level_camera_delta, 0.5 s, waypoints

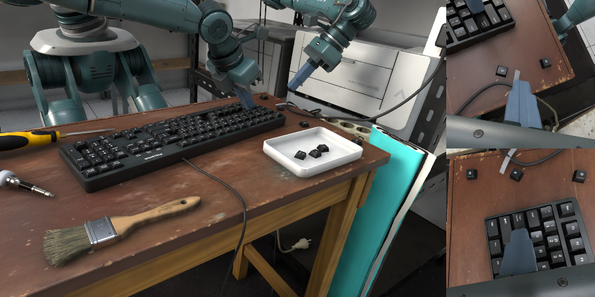R 74 254 675, 42 84 35, 65 -1 -76, 0. L 192 233 768, -56 83 -1, -1 0 100, 0. Base. Camera 289, 3 49 87, 100 -7 0

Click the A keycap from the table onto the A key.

R493485493499500503500 L502501499500500500501 B500500500
